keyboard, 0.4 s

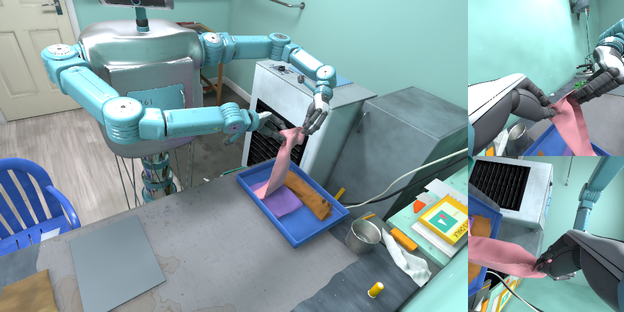R 209 502 728, 83 54 -14, 26 -15 95, 0, tips 13 40 125, 23 48 125, 2 49 126. L 287 486 750, -42 83 -36, -13 34 93, 0, tips 15 -38 125, 21 -50 125, 4 -48 125. Base. Camera 814, 6 64 77, 100 -9 0

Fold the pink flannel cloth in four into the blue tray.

R> d8 f10 s17 k1 e4 l1 L> d9 f8 s21
